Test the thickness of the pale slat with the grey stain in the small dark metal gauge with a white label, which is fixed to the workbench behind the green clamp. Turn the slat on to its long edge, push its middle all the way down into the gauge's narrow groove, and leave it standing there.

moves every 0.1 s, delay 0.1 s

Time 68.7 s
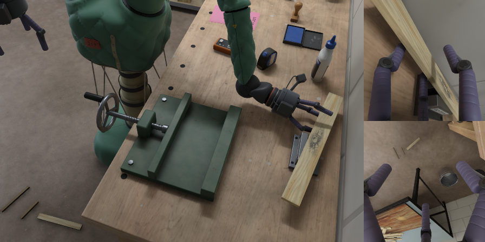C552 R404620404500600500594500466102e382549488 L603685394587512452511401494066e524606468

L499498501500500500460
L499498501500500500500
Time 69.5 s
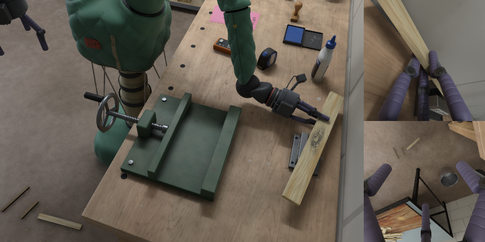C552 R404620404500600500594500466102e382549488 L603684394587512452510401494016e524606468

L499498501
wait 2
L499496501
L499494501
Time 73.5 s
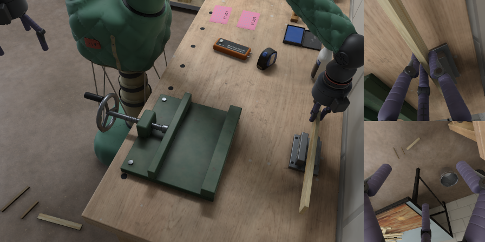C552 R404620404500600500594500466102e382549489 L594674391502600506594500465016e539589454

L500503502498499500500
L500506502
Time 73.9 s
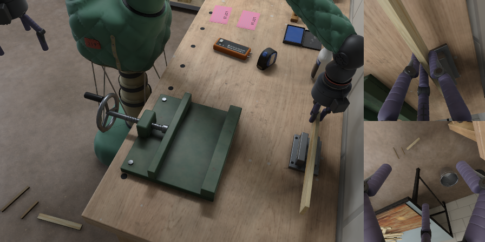C552 R404620404500600500594500466102e382549489 L594676391502600505594500466016e540589454

L499518502
L499519501
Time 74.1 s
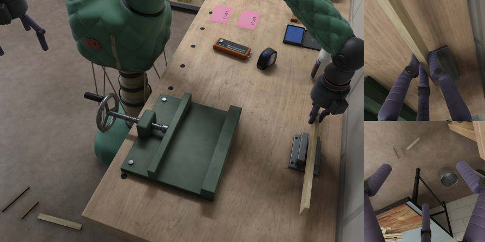C552 R404620404500600500594500466102e382549489 L594678391502600505594500466016e540590454

L499516501
L499513501
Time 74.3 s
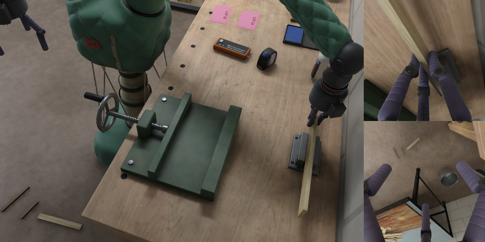C552 R404620404500600500594500466102e382549489 L594682391502600505594500466016e540592453

L499508502
L499504502
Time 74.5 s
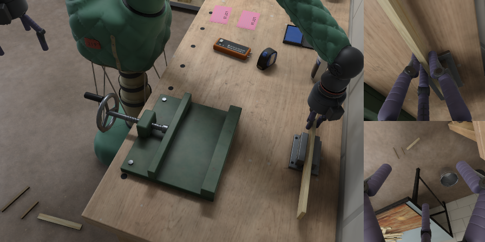C552 R404620404500600500594500466102e382549489 L594684391502600505594500466016e541593453

L499501502
hold
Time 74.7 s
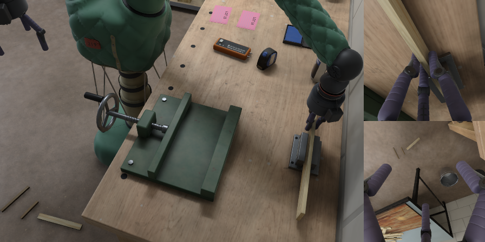C552 R404620404500600500594500466102e382549489 L594685391502600504594500466016e541594453

hold
L499500502501500500524
hold
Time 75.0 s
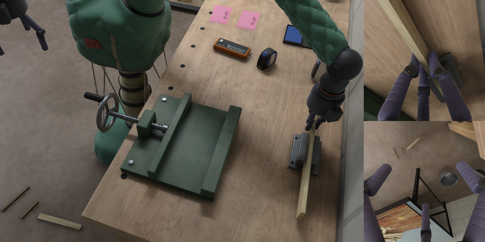C552 R404620404500600500594500466102e382549489 L594685391502600504594500466016e541594453

hold
hold
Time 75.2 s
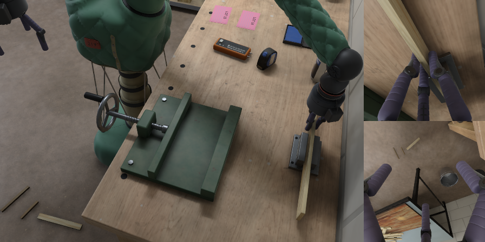C552 R404620404500600500594500466102e382549489 L594686391502600505594500466017e541594453

L499497501
hold
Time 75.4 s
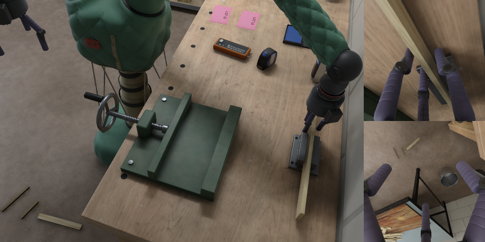C552 R404620404500600500594500466102e382549489 L594686392502600505594500466040e541594453

hold
L499496501
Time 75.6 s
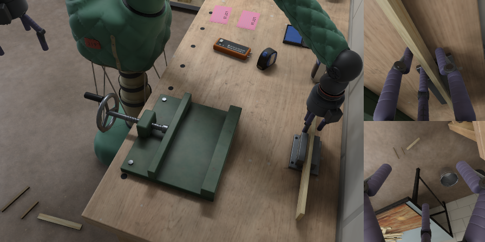C552 R404620404500600500594500466102e382549489 L594686392502600505594500466040e541594453

L499493501
L498484501
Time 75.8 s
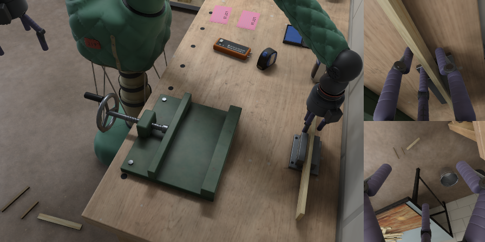C552 R404620404500600500594500466102e382549489 L594686391502600505594500466040e541594453

L498473501
L497459500
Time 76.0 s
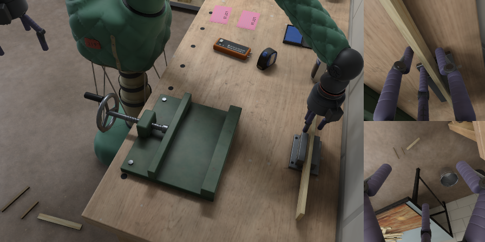C552 R404620404500600500594500466102e382549489 L594684391502600505594500466040e541594453

L496448500500500500540
L495439500
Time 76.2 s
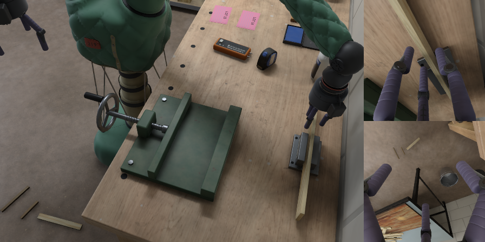C552 R404620404500600500594500466102e382549489 L594678391502600505594500466040e540591453

L495437500
L495443500
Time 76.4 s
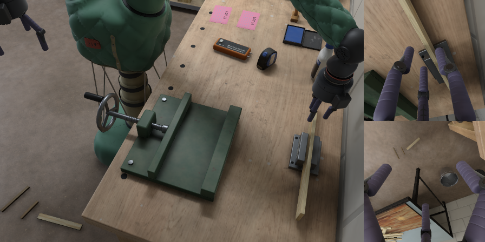C552 R404620404500600500594500466102e382549489 L593669391502600505594500466040e539587454

L496454500
L497468501
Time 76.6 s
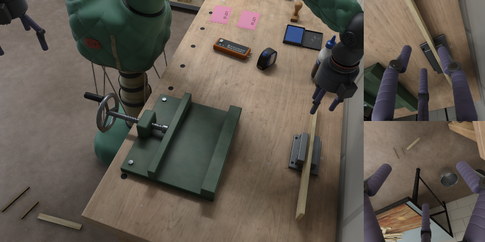C552 R404620404500600500594500466102e382549489 L592660391502600505594500466057e538583455

L498480501
hold
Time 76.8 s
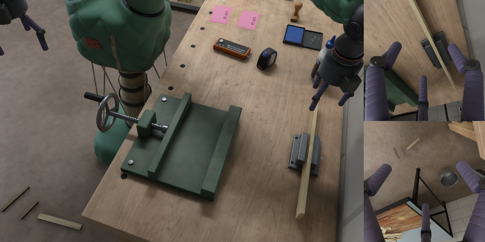C552 R404620404500600500594500466102e382549489 L592655390502600505594500466080e537581456

hold
L499497502
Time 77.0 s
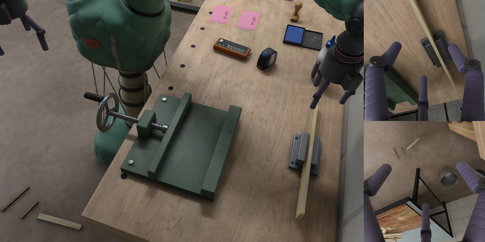C552 R404620404500600500594500466102e382549488 L592654390502600505594500466080e537581456

hold
hold
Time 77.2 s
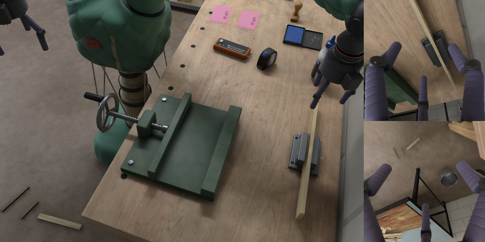C552 R404620404500600500594500466102e382549489 L592654390502600505594500466080e537581456

hold
hold
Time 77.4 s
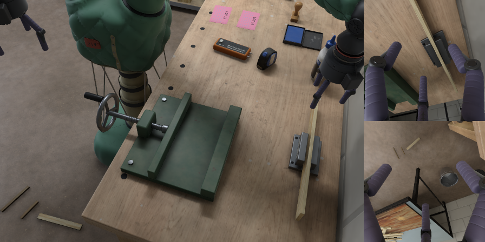C552 R404620404500600500594500466102e382549489 L592654390502600505594500466080e537581456

L499498502
hold
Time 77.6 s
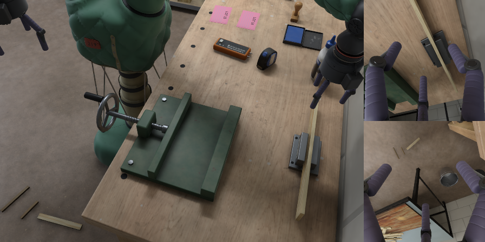C552 R404620404500600500594500466102e382549489 L592654390502600505594500466080e537581456

hold
